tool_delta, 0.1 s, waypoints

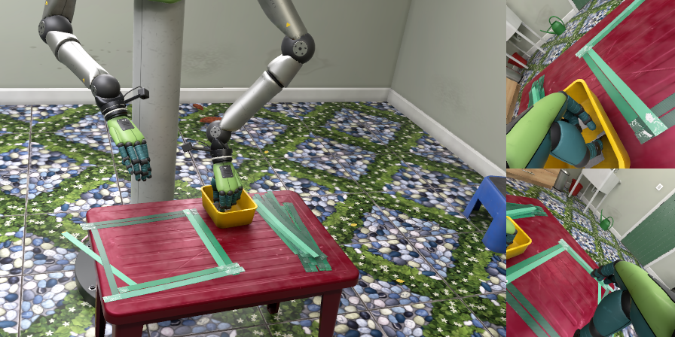R -227 738 1330, 10 99 -10, 64 -14 -76, 96, tips 15 -13 123, 21 104 125, 4 106 125, -12 107 122, -28 103 103. L 3 898 1422, -3 100 6, -41 -7 91, 9, tips 15 -27 124, 16 -59 125, 7 -43 71, -10 -41 63, -22 -40 56. Camera 1397, 5 47 88, 99 -11 0

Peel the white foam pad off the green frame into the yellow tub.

R501500500t500500500i500502500m500500500r500501500l500502499 L501503499502500500509t500506500i499494500m500500501r500500500l500501501
